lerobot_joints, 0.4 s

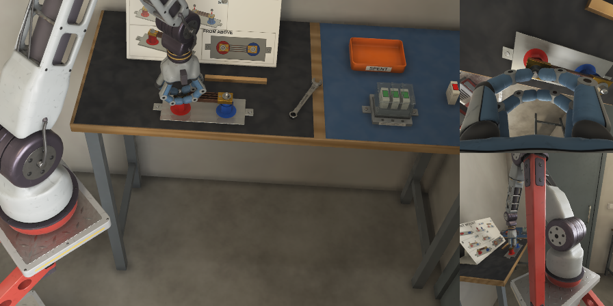R joints -10 29 124 0 26 35, 703 77 911, 0 0 -100, 90 -43 0, 8, tips 19 -12 130, 18 11 131, -18 7 128, -18 -6 128. Torso joints 452. Base. Camera 66 -836 2095, 41 46 -78, 77 -63 3
{"j1.pos": -9.9, "j2.pos": 29.4, "j3.pos": 124.2, "j4.pos": 0.2, "j5.pos": 26.2, "j6.pos": 35.0, "grip.pos": 6, "thumb_x.pos": 18.7, "thumb_y.pos": -12.5, "thumb_z.pos": 130.1, "index_x.pos": 18.4, "index_y.pos": 11.2, "index_z.pos": 130.6, "middle_x.pos": -18.4, "middle_y.pos": 6.8, "middle_z.pos": 128.3, "ring_x.pos": -18.4, "ring_y.pos": -6.3, "ring_z.pos": 128.1, "t1.pos": 451.6, "forward.pos": 0.0, "left.pos": 0.0, "turn_left.pos": 0.0}

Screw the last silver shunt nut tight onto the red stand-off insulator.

{"j1.pos": -11.8, "j2.pos": 29.0, "j3.pos": 125.4, "j4.pos": -0.3, "j5.pos": 25.4, "j6.pos": 88.5, "grip.pos": 0, "thumb_x.pos": 18.7, "thumb_y.pos": -7.6, "thumb_z.pos": 128.0, "index_x.pos": 18.4, "index_y.pos": 3.7, "index_z.pos": 126.7, "middle_x.pos": -18.4, "middle_y.pos": 4.9, "middle_z.pos": 127.6, "ring_x.pos": -18.4, "ring_y.pos": -3.6, "ring_z.pos": 126.6, "t1.pos": 451.5, "forward.pos": 0.0, "left.pos": 0.0, "turn_left.pos": 0.0}
